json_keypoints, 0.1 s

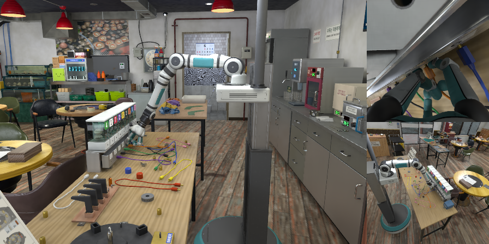R 748 -46 872, 52 25 -81, -85 9 -52, 39, tips 0 28 100, 13 -4 146, 16 22 108, -16 22 109, -20 -6 146. Base. Camera 182 1751 1418, 10 -97 -21, -99 -11 -1
{"arm": {"points": [684.7, -76.8, 969.5, 772.5, -49.0, 887.2, 722.6, -43.9, 856.7], "thumb": [0.0, 27.6, 100.2], "index": [13.2, -4.4, 145.6], "middle": [16.0, 22.1, 108.2], "ring": [-15.9, 22.1, 108.6], "little": [-19.8, -5.6, 146.1]}, "base": [0.0, 0.0, 0.000]}

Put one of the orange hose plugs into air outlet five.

{"arm": {"points": [686.0, -76.4, 969.6, 773.9, -48.3, 887.4, 724.1, -43.3, 856.8], "thumb": [0.0, 27.7, 100.2], "index": [18.8, -11.8, 147.6], "middle": [16.1, 22.1, 108.5], "ring": [-16.1, 22.2, 108.8], "little": [-19.6, -6.0, 146.2]}, "base": [-0.1, 0.0, 0.000]}
